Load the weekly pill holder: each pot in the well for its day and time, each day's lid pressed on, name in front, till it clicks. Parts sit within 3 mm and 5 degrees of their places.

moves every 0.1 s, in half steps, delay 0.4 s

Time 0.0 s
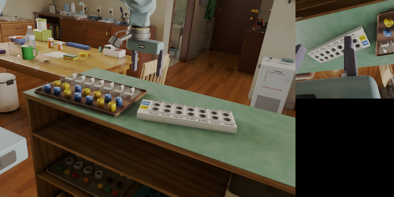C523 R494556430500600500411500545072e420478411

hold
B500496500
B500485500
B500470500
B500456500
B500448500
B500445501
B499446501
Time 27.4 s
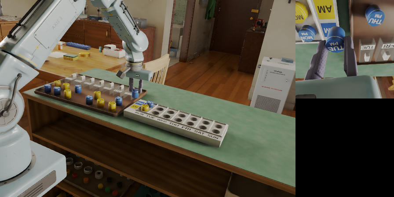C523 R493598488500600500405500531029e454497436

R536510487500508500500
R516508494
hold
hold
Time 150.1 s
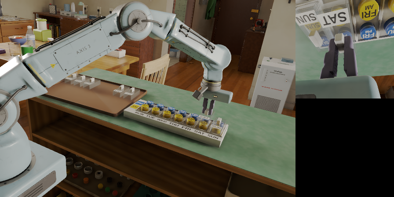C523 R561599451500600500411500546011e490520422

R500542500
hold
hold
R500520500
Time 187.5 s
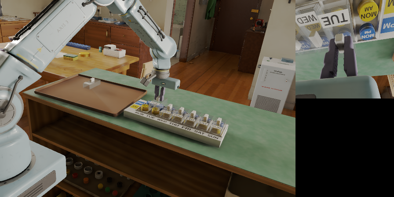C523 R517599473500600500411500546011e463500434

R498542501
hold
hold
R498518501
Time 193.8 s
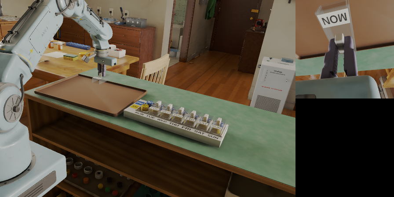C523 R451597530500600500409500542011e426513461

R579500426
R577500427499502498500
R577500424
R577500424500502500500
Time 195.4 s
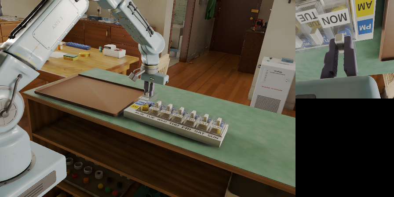C523 R506596479500600500411500546011e456498436

R500526500
R502530499
R500540500
R500542500
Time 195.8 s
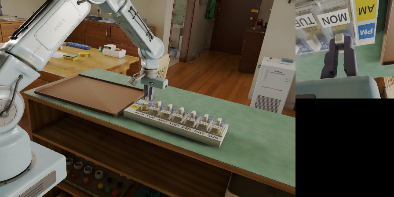C523 R506602479500600500411500546011e457500437

R500542500
hold
hold
R500520500
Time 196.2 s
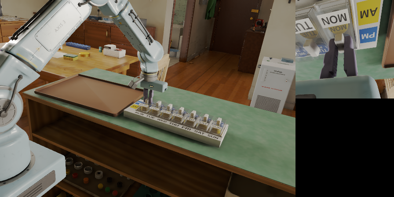C523 R506604479501600501411501546011e458501439

R500502500
R500498500
hold
hold
R500498500498500501510
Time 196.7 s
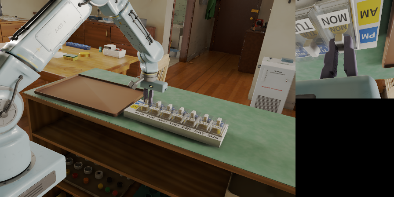C523 R506604479501600501411500546011e458501438

R500498500498500501509
R500498500
hold
hold
hold
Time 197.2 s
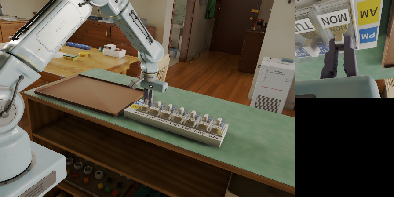C523 R506604479500600501411500546013e458501438

R498484501
R496464501
R491434492
R486414483500498500520
R471416467
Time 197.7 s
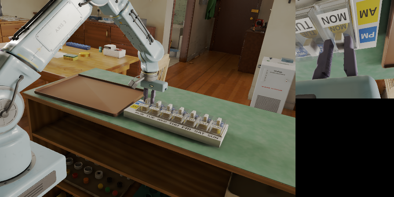C523 R506604479500600500411500546020e458501438

R456436453
R459462456
R472486468
R487500485
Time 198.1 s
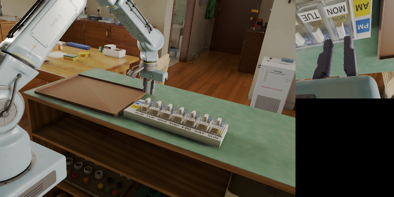C523 R504590478500600500411500546020e453494433

hold
hold
hold
hold
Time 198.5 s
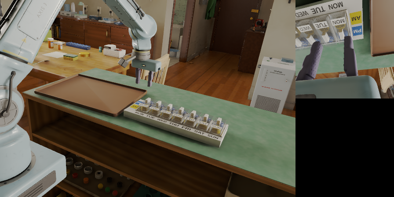C523 R496581469500600500411500545040e446484424

hold
hold
hold
hold
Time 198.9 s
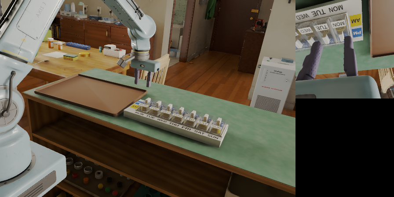C523 R496581468500600500411500545040e446484423

hold
hold
hold
hold
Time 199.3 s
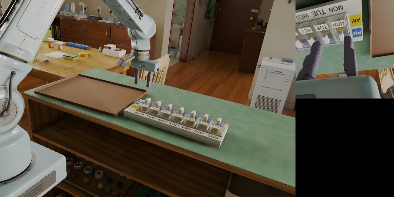C523 R496581468500600500411500545040e446484424

done
